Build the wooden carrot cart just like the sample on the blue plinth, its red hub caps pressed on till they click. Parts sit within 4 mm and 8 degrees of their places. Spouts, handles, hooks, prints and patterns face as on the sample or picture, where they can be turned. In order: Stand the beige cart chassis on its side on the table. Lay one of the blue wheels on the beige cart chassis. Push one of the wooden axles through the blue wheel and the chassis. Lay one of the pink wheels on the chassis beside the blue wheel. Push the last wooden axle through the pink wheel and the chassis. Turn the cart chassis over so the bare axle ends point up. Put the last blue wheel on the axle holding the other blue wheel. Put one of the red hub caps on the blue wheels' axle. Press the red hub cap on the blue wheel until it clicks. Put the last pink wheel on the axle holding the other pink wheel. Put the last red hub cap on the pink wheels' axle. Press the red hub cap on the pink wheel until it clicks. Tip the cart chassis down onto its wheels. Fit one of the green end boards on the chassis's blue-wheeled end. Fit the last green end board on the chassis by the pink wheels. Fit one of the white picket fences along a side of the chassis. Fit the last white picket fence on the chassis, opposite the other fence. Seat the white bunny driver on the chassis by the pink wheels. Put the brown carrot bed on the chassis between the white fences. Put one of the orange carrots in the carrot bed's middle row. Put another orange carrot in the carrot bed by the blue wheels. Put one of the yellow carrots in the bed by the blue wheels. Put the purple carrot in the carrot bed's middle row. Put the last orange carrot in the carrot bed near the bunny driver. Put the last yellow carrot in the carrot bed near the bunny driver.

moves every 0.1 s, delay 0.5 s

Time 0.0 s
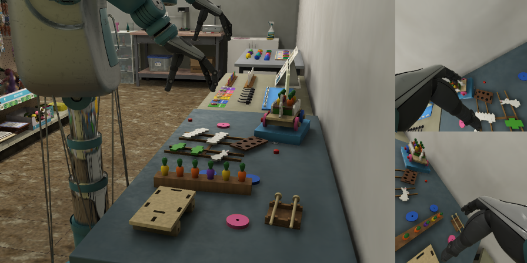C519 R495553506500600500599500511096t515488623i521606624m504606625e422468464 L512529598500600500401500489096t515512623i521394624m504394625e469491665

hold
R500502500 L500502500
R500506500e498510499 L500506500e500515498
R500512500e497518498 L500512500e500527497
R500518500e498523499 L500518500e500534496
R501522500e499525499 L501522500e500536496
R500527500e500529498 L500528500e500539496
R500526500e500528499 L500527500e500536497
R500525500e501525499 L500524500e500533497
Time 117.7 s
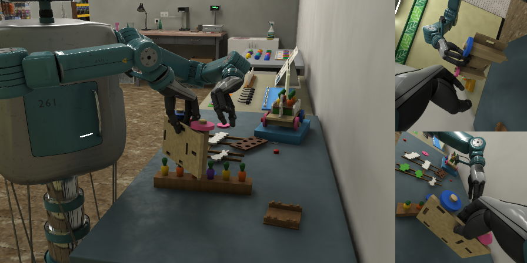C519 R490574487500600500584500555004t514539624i523558626m504557625e406531443 L521576506519581444557538573016t515475624i515431626m507457574e496564609

hold
Rt502529486m501484491
hold
hold
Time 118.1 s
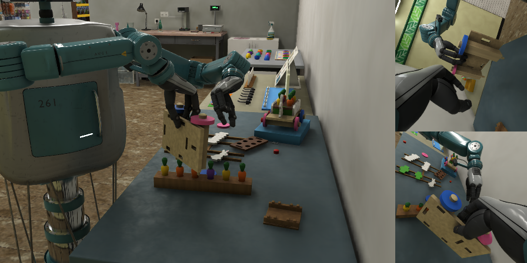C519 R490572487500600500584500555004t514539624i523558626m504557625e406529443 L521577505519581444557538573016t515475624i515431626m507457574e496564609

B500500502
hold
B500500503
B500500504
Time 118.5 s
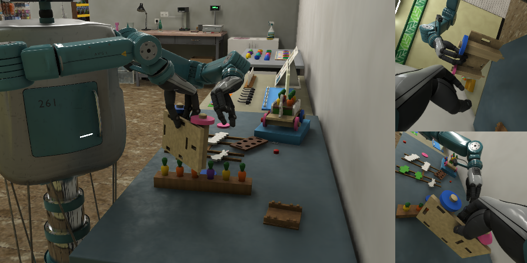C519 R490572487500600500584500555004t514539624i523558626m504557625e406529443 L521576505519581444557538573016t515475624i515431626m507457574e496564609

B500500504
B500500504
B500500505
B500500506
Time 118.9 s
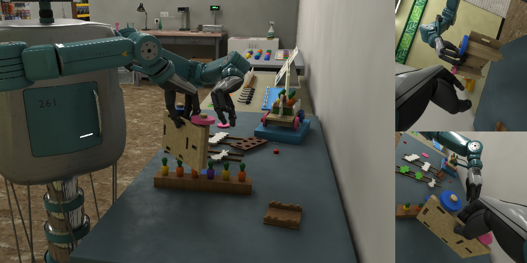C519 R490572488500600500583500555003t514539624i523558626m503557625e406529443 L521576506519581444556538574016t515475624i515431626m507457574e495564610

B500500507
B500500507
Rt502528487i497481492m502483491 B500500507
B500500507
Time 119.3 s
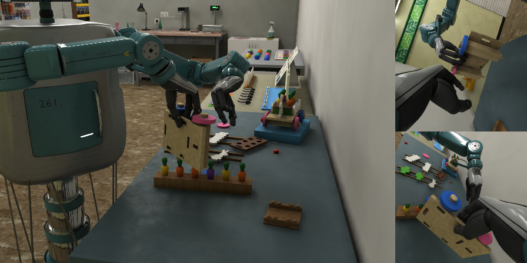C519 R490572489500600500583500556003t514539624i523558626m503557625e407529444 L521576508520581444555538574016t515475624i515431626m507457574e495564611

B500500508
Rm504483490 B500500508
B500500508
B500500509
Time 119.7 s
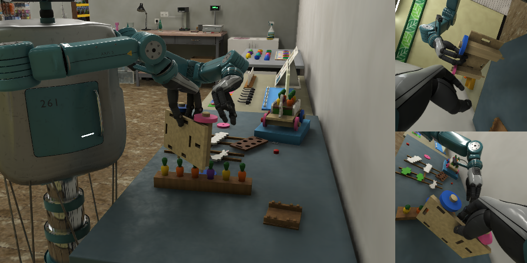C519 R491572491500600500582500558003t514539624i523558626m503557625e409529444 L522576510521581445554538575016t515475624i515431626m507457574e493564613

B500500509
B500499509
B500499508
B500500508
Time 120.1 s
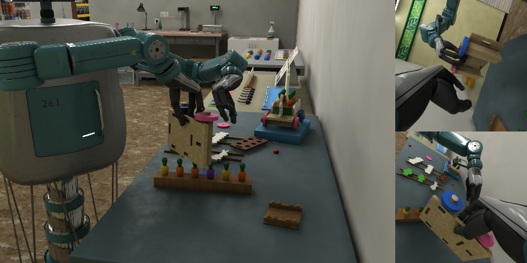C519 R492572493500600500580500560003t513538624i520558626m501556625e411529444 L522576513522581445552538576016t515475624i515431626m507457574e491564615

Rt501529486 B500500509
B500500509
B500500508
B500500508
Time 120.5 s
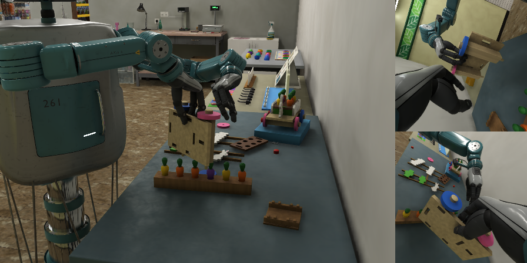C519 R494572496500600500579500562003t513538624i520557626m502556625e413529445 L523577517523581446550538578016t515475624i515431626m507457574e489564618

B500500508
B500500508
B500500507
B500500506
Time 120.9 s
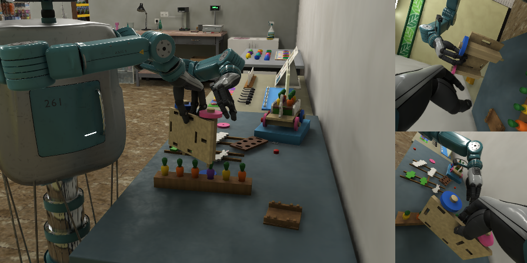C519 R495572499500600500577500564004t512538624i520557626m502556625e416529446 L523576521525581446548538579016t515475624i515431626m507457574e486564621

B500500506
B500500506
B500500505
B500500505
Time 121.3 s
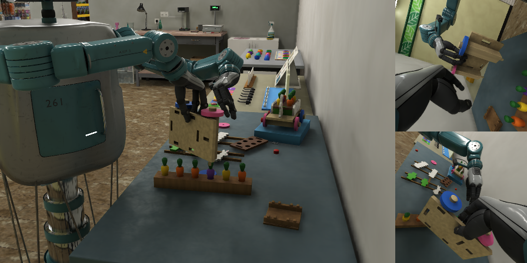C519 R495572502500600500575500566004t512538624i520557626m502556625e418529446 L524576524526581447546538580016t515475624i515431626m507457574e484564623

B500500504
B500500503
B500500503
hold
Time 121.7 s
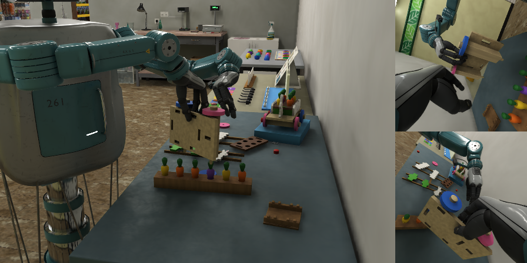C519 R496572504500600500574500567004t512538624i520557626m502556625e420529447 L524576526527581448544538581016t515475624i515431626m507457574e483564625

Rt501529487
B500500501
hold
hold
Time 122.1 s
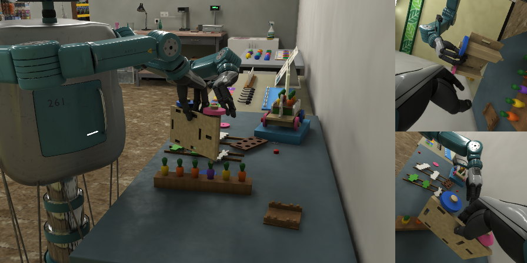C519 R496572505500600500573500568004t512538624i520557626m502556625e421529447 L524576528528581448543538582016t515475624i515431626m507457574e482564626

B500500501
B500500502
B500500503
B500500504
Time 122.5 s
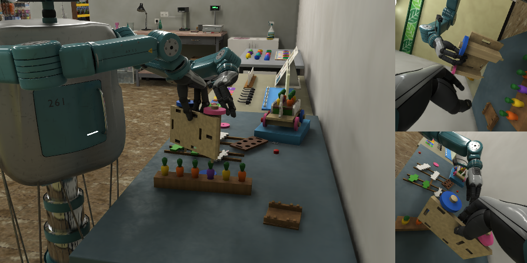C519 R496572505500600500573500568004t512538624i520557625m502556625e421529447 L524576528528581448543538582016t515475624i515431626m507457574e482564626

B500500504
B501500504
B501500505
B500500506
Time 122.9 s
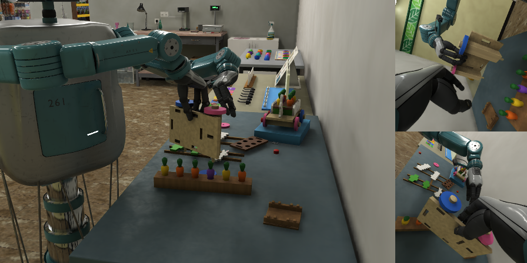C519 R497572506500600500573500569004t512537624i520556625m502556625e422529447 L524576529528581448543538582016t515475624i515431626m507457574e481564627

B499500507
B500500507
B500500507
B500500507
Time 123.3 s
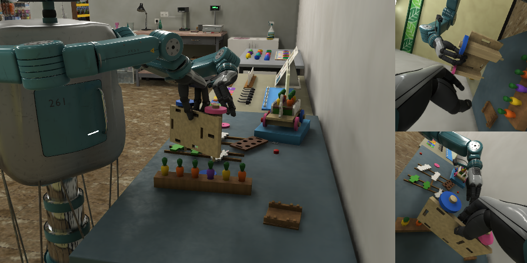C519 R497572507500600500572500570004t512537624i520556625m502556625e423529448 L524576530529581448542538583016t515475624i515431626m507457574e480564628

B500499508
Rt501529486i500483492 B500499508
B500500508
B500500509
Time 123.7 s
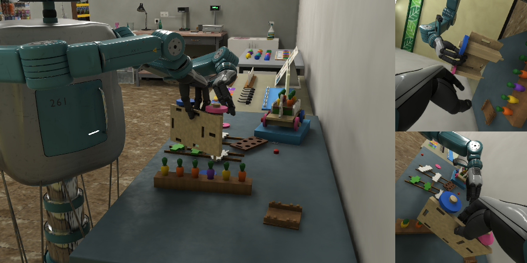C519 R498572509500600500570500571004t512537624i520556625m502556625e425529448 L524576533530581449540538583016t515475624i515431626m507457574e478564630

B500500509
B500500509
Rt504531486 B500500509
B500500509
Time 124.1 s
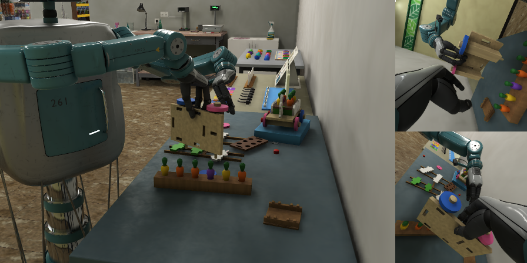C519 R498572511500600500569500573004t511537624i523555625m502556625e427529449 L524576536531581450538538584016t515475624i515431626m507457574e475564631

B500500508
Rt505532486 B500500508
B500500508
B500500508
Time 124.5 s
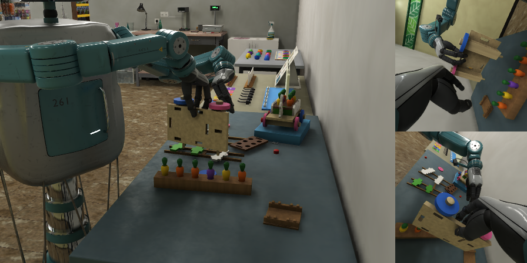C519 R499572514500600500567500574003t509536624i524553624m502556625e429529450 L524576540532581451536538585016t515475624i515431626m507457574e473564633

Rt506532485m502482489 B500500508
B500500507
Rt506532486i495486493m501484491 B500500507
Rt507531486m498487493 B500500507
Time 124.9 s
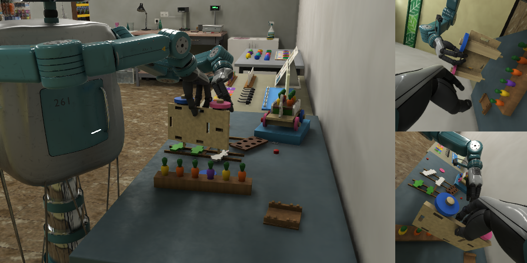C519 R499572517500600500565500576003t509536624i524553624m502556625e431529451 L524576543534581451534538586016t515475624i515431626m507457574e471564635

Rt510531486i498489495m496488494 B500500506
Rt514531487i501491496 B500500505
Rt515530487m497485492 B500500505
Rt514529487i499488494m498482490 B500500504
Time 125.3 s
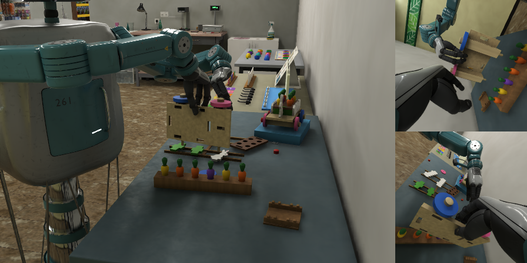C519 R500572520500600500563500578002t509537624i524551623m509557625e433529452 L524576547535581452531538587016t515475624i515431626m507457574e468564638

B500500503
Rt512529487i497485493m497483491 B500500503
Ri496485493m495485492
Rt513529486m496484491 B500500502
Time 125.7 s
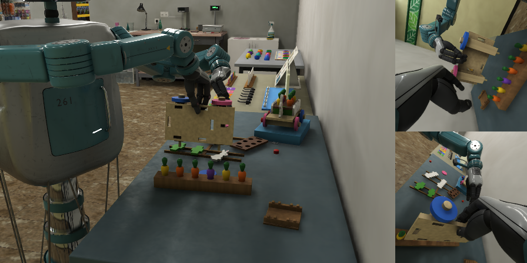C519 R500572522500600500562500579002t506539623i522552624m507558626e434529453 L524576549536581453530538588016t515475624i515431626m507457574e467564639

Rm497482490
Rt513530486i493484492 B500500501
Rt513530486m495484491 B500500504
B501500509
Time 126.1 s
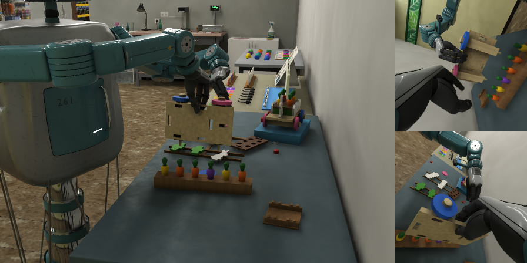C519 R500572523500600500561500580002t509538624i524553624m509558626e436529453 L523576550536581453529538588016t515475624i515431626m507457574e465564640

Rt515530486i498487494m495484491 B501499512
B500499510
Rt516531485m497483490 B500500506
hold
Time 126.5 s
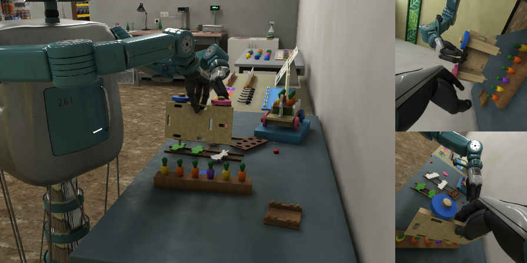C519 R500572523500600500560500580002t510538624i525552624m510558626e436529453 L523576551536581453529538588016t515475624i515431626m507457574e465564640

Rt507531485i499481491
Rt500529486i499479490m503493496 B500500501
Rt496528486i498477489m503494497
Rt494529486i495476489m502494497 B499500502
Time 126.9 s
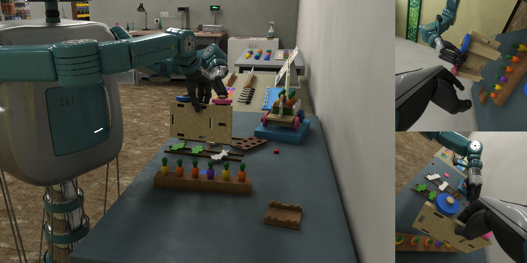C519 R501572526500600500558500582004t514537624i521557626m504555624e438529455 L523576555538581455526538589016t515475624i515431626m507457574e462564642

Ri494478490m499494497 B500500503
Rt493529486i498479491m498496498 B500500504
B500500505
Rt494529486i495479490m499491496 B500500505
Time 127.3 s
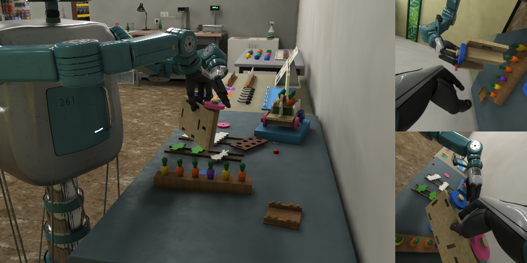C519 R501572527500600500558500582001t525538624i526558626m505550622e439529455 L523576555538581455525538589016t515475624i515431626m507457574e461564642

B500500505
Ri498480491m500489495 B500500505
Rt495529486i504482492m500492495 B500500506
Rt493529486i501481492m500493496 B500500507
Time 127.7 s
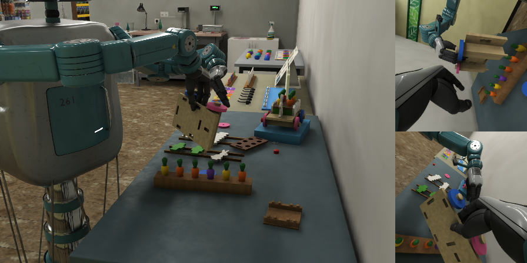C519 R501572528500600500557500582002t522538624i525557626m506554624e440529455 L523577556538581455525538589016t515475624i515431626m507457574e460564643

Ri495481491 B500500507
B500500507
Ri501483493 B500500507
B500500508
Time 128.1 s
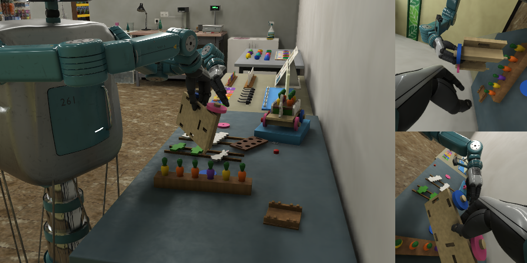C519 R501572529500600500556500583001t521539624i519558625m506551623e441529456 L522576558539581456523538590016t515475624i515431626m507457574e459564644

B500500508
B500500509
B500500509
B500499509
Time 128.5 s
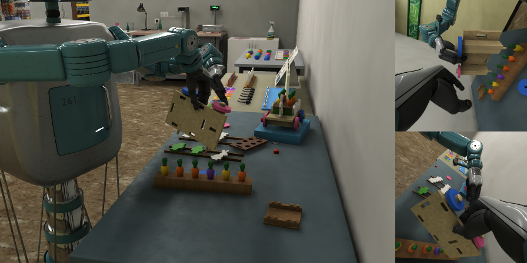C519 R501572532500600500554500584003t516538624i517557625m506555624e442529457 L522576561540581457521538590016t515475624i515431626m507457574e456564645

B500499508
B500500508
B500500509
B500500509
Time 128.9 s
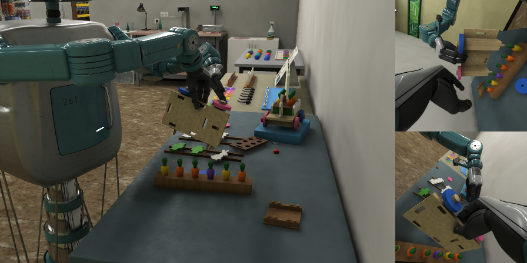C519 R501572535500600500551500586003t514538624i523556625m507556624e445529459 L521576565541581458519538591016t515475624i515431626m507457574e453564647

B500500509
B500500509
B500500509
B500500508
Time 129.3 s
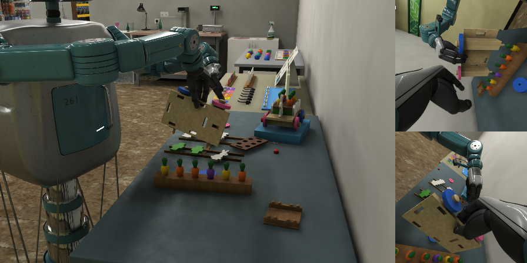C519 R501572538500600500549500587003t514538624i523556625m507556625e447529460 L520576568542581459516538591016t515475624i515431626m507457574e450564649

B500500508
B500500508
B500500507
B500500507
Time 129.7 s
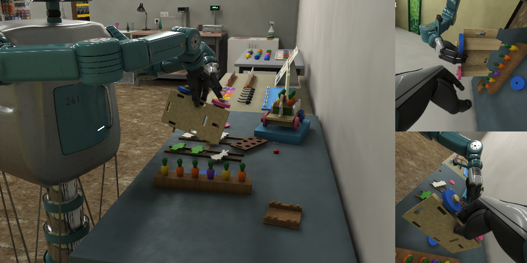C519 R501572540500600500547500588003t514538624i523556625m507556625e448529461 L519576571543581460514538591016t515475624i515431626m507457574e447564650

B500500507
B500500506
Rt502530486i497484492m498487494 B500500506
B500500506
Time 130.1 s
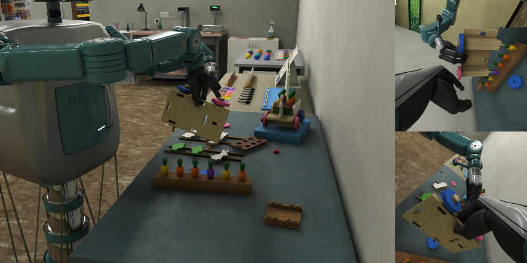C519 R501572543500600500545500589003t514538624i523556625m507556625e450529463 L518576575544581461512538592016t515475624i515431626m507457574e445564651

B500500505
B500500504
B500500504
B500500504
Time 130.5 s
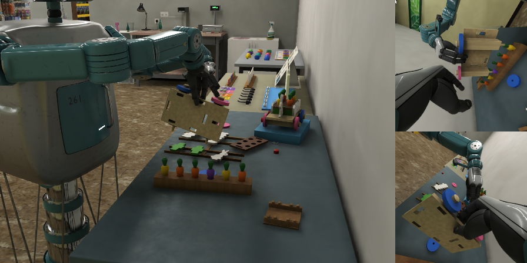C519 R500572545500600500543500590003t514538624i523556625m507556625e452529464 L517576577545581462510538592016t515475624i515431626m507457574e442564652

hold
Rt504531485 B500500502
hold
B501500502
